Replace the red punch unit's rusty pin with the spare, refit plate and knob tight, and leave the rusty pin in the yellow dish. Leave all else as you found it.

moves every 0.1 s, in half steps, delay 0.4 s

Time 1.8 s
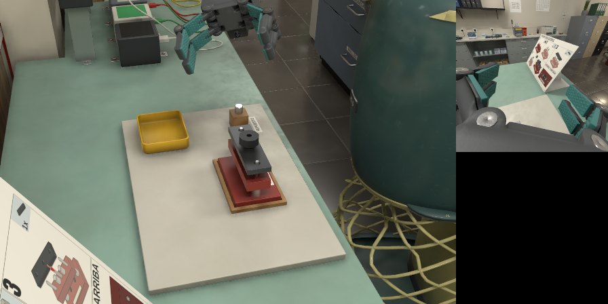C536 R499585433490527404405527517112e538512589

hold
R497500498501504491500
R492502497503512475500
R485504494503522456500
R478506492505532440500
R474510492502542426500
R472510491502548416500
R476510493501554413500
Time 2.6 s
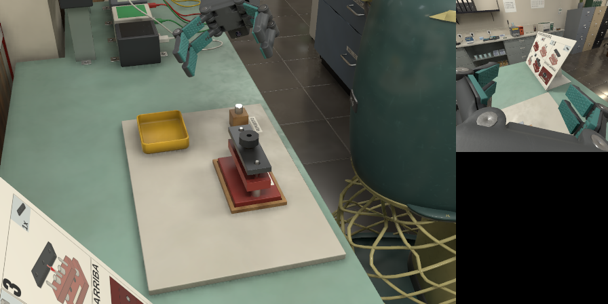C536 R497585432487530405413543525112e536513589

R475512497499556414500
R482510497496560417500
R484510499495562419500
R486510500494564421500
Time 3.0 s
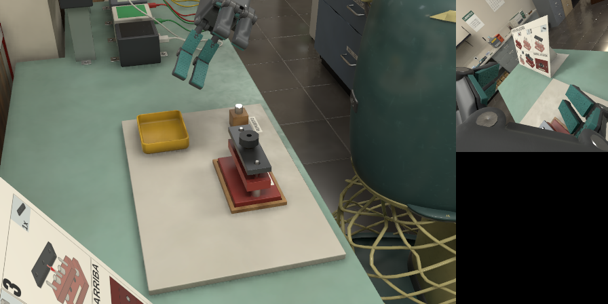C536 R491587431477542412466581548112e537512585

R488512504493568422500
R492512504491570426500
R498512503490572427500e585470423
R498512506491574428500
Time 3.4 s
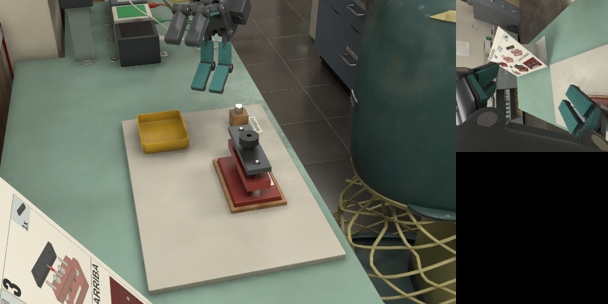C536 R487590431471555422541581542112e547506575

R502514508492576431500
R504512508492570441500e569490431
R507510505493558454500e533498462
R505510506495550462500e510500482
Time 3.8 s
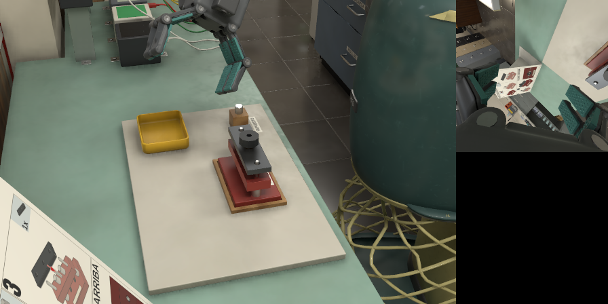C536 R486592432467568434590544500112e564500560

R505512506495550462500e502502487
R509510504496554461500e500502486
R513512506497558459500e500502486
R513512509497564459500e501502484
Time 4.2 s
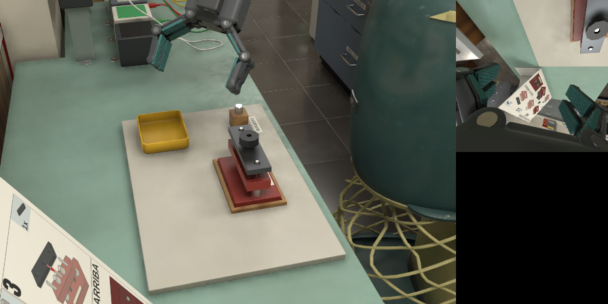C536 R487595433467577445590507456112e573499550

R516514509496568461500e501504484
R517514507497570459500e501504481
R522516508497574459500e500504478
R523516509500580458500e499504477
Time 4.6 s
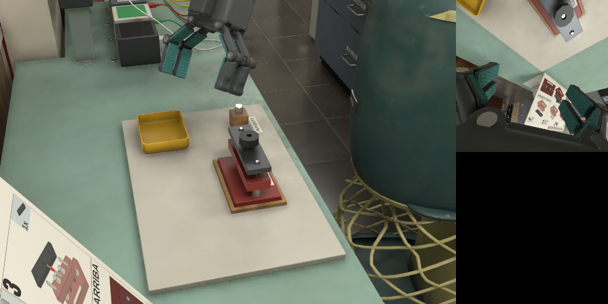C536 R490597435470585456561481423112e573499547

R528516509501582460500e500506476
R530518509504586462500e499508473
R530518509507588466500e500508471
R533518508508590467500e500508468
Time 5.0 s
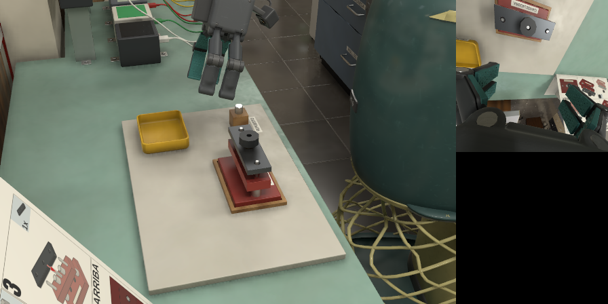C536 R494601436476592469503468405112e573500543

R535520509512590469500e499508466
R536518508514586473500e489510473
R532516507515574479500e471510490
R524512507512556486500e462510503
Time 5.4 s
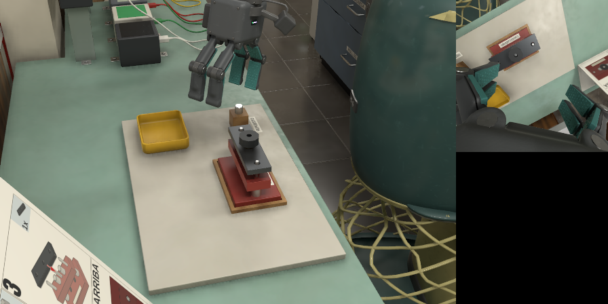C536 R501605439487598484437480425112e574502537

R517508504508538491500e467508506
R509504501505518496500e481504504
R503500499501504498500e492502502
hold
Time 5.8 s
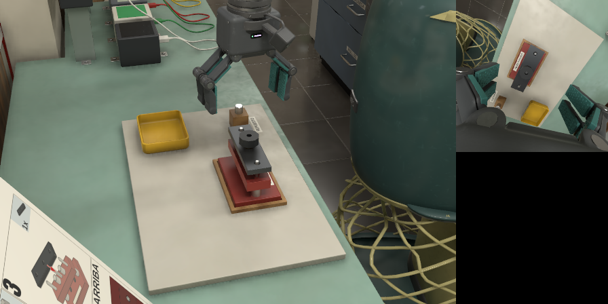C536 R507608440498600498405497468112e570503534

hold
R500520500500500500460e478504504
R502540501500500500460e456510511
R501556503500500500460e438516516
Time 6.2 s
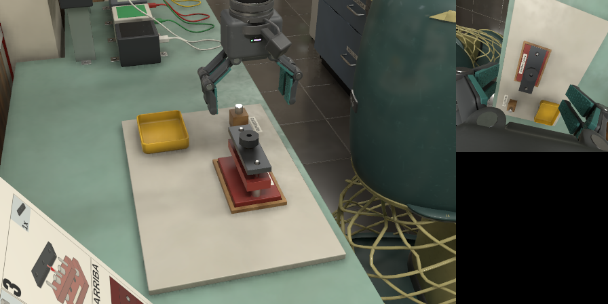C536 R508609440500600500403500476112e567504534

R501560503500500500463e428522516
R502554501e435522513
R501542498e461516504
R503522499
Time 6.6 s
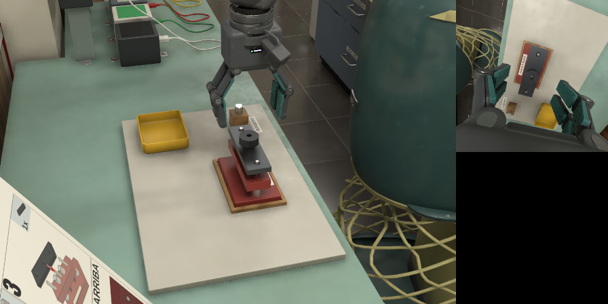C536 R508616441500600500403500476067e559506536

hold
hold
R497500501500500500460
R498500499500500500460
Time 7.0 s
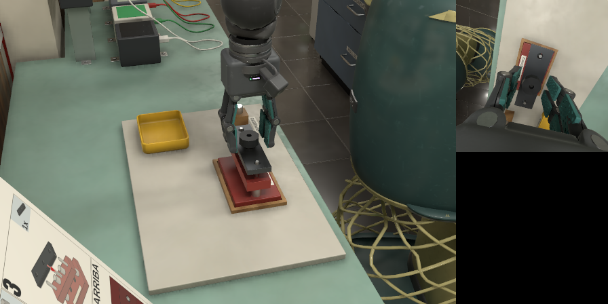C536 R509625441500600500403500476050e550509537

R501500498500500500460
R502498501500500500466
hold
hold
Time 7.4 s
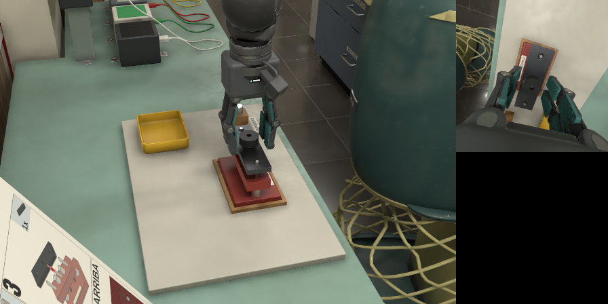C536 R508625441500600500403500476033e550509537

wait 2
R500500500500458500500
R500500500500414500500e427524542
R500500500498394499500
R500500500499394497500e409542547
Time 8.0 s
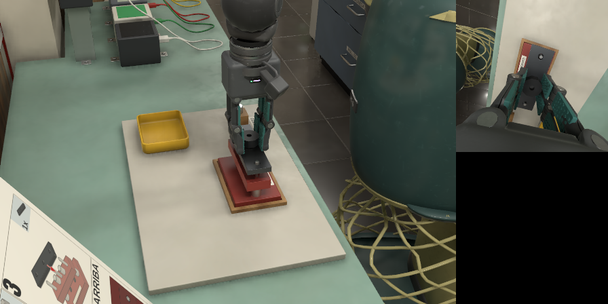C536 R509625441500600500403500476028e550509537

R500500500499394497500
R500500500499394497500e411552541
R501500498499394497500
R501500498501394496500e417562533
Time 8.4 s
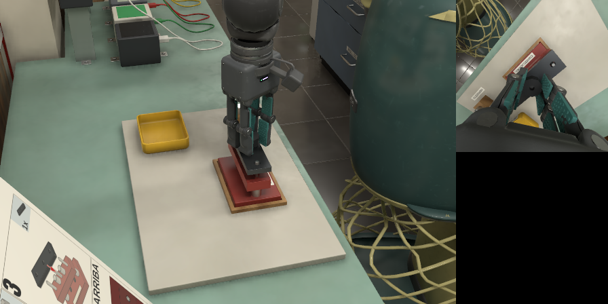C536 R509625441499600501441500419028e534515546

R501500498501396496500
R501500498501396496500e428564523
R501500498499396497500e430566520
R501500498499396497500
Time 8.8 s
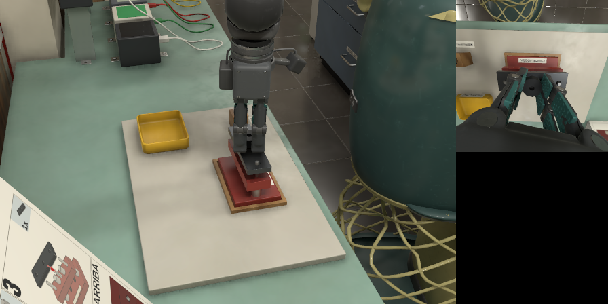C536 R509625441499600500516500401028e518526553

R501500498499394497500e442566511
R501500498499394497500e444568510
R501500498499396497500e449568506
R501500498501396498500e454566503
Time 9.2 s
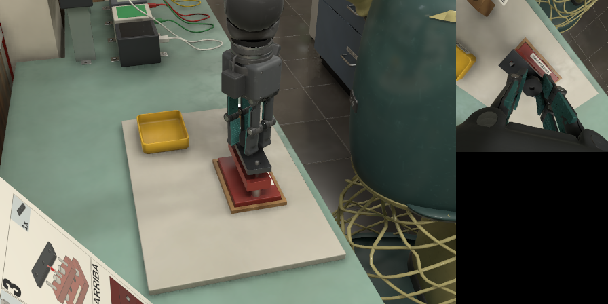C536 R509625441499600500581501441028e504539557

R501498498501394498500
R501498498499396497500e462560498
R501498498501394498500e463564497
R501498498502396497500
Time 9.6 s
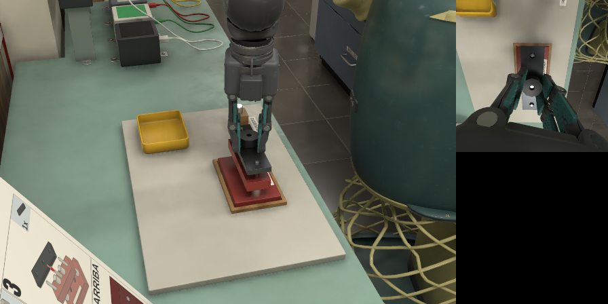C536 R509625441499600500599501515028e494553559

R501498498502394497500e471558492
R501498498501396498500e472560491
R501498498501396498500
R501498498502394497500e479552488
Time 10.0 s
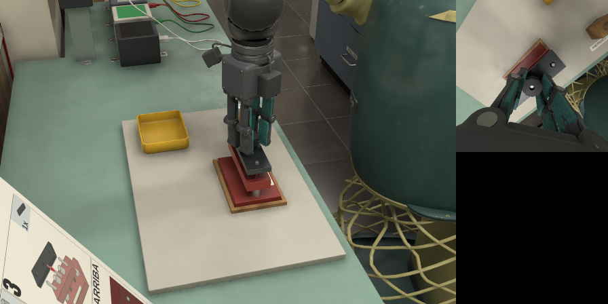C536 R509625441499600500559501580028e487564559

R501498498502396497500e480552486
R501498498501394498500e483550486
R502498497501396498500e486546485
R502498497501394498500e487544486
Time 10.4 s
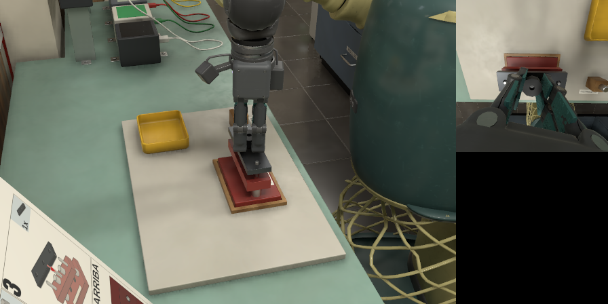C536 R508625441499600500486500599028e481576558

R502498497501394498500e489542488
R502498497501396498500e490542486
R502498497501394498500e490542486
R502498497501400498500
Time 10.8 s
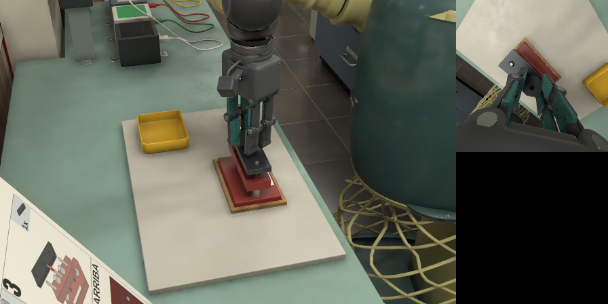C536 R508625441500600500420500559028e478586556

R502498497501438498500e496520492
hold
hold
hold
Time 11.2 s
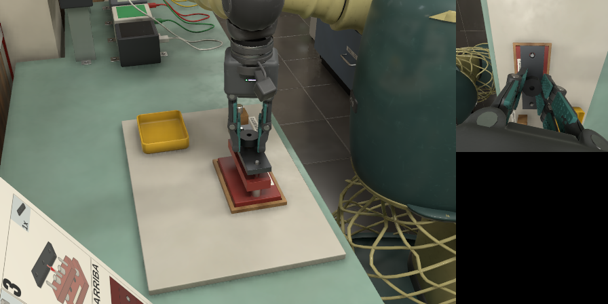C536 R508625441500600500401500487028e476594554

R502498497500500500518
hold
hold
hold
R500500500501524498500
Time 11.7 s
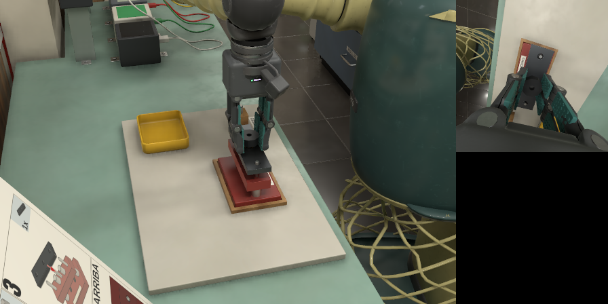C536 R508625441499600500402499478028e476596553

R500500500500564500500e504478508
R502500501500594500500e506472509
R502500501500602500500e508466510
R500498500500604500500e511456512
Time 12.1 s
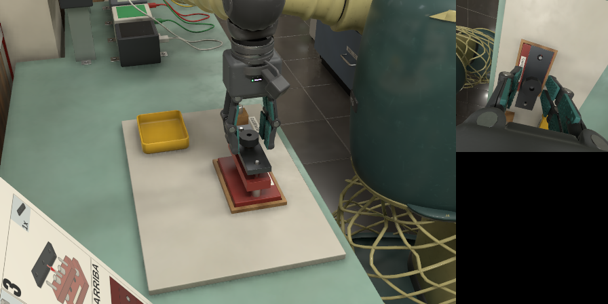C536 R509625441500600500402500479046e476595553

R500500500500606500500e512456511
R500500500500608500500e514454512
R500500500500608500500e515454510
R502498501499608502500e516454509
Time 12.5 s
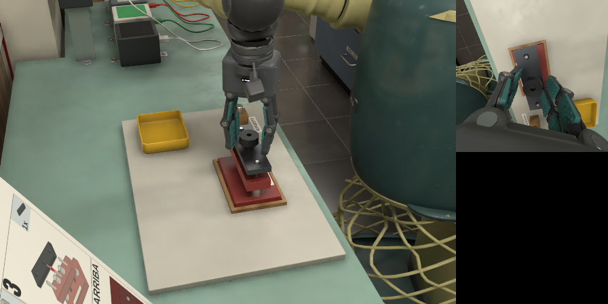C536 R509625441500600500411500546046e478587555

R502498501501608503500e519452508
R500500500500610500500
R500498500500610500500e523446509
R500498500500608500500e523450506
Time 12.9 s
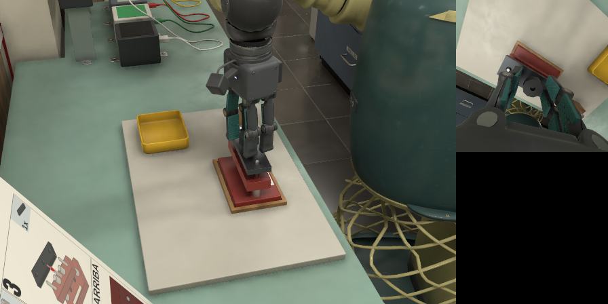C536 R509625441500600500471500596046e481577557

R500500500500608500500e527446504
R500500500500610500500e531442504
R500498500502608501500e533442501
R500498500502608501500e536442501
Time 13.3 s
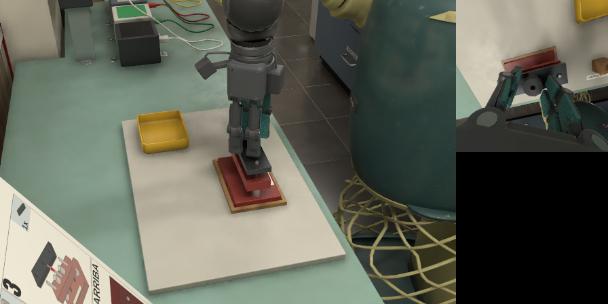C536 R509625441500600500550500587046e486566559

R500500500499608502500e540440498
R500500500499608502500e543438498
R500498500500610500500e548438494
R500498500500608500500e552440492
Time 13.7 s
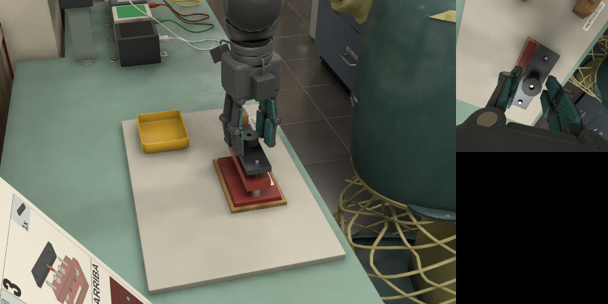C536 R509625441500600501597500523046e493553559

R500498500500608500500
R502498501500608500500e560438483
R500500500502610501500e562440480
R500500500502610501500e566442478
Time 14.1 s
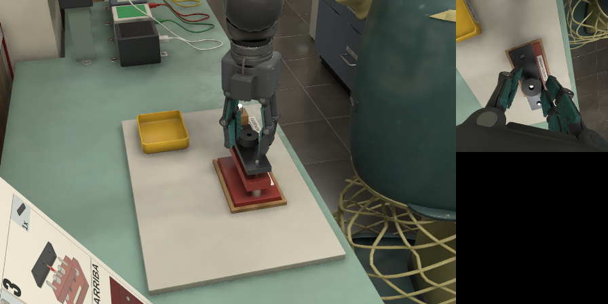C536 R509625440500600500584500445046e504540557

R500498500499608502500
R502498501499606502500e575446472
R500500500502608501500
R498500499502608501500e581454461
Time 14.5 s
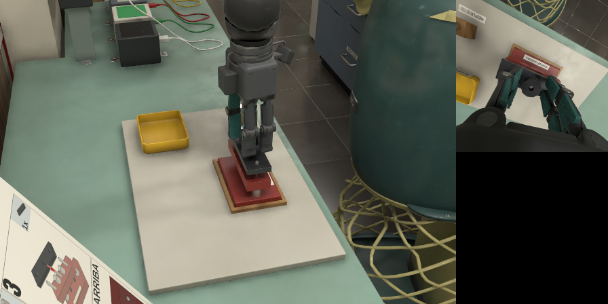C536 R509625441500600501517500401046e517527553

R500498500500610500500
R502498501500608500500e586462457
R500500500501608503500e589468452
R500500500502608501500
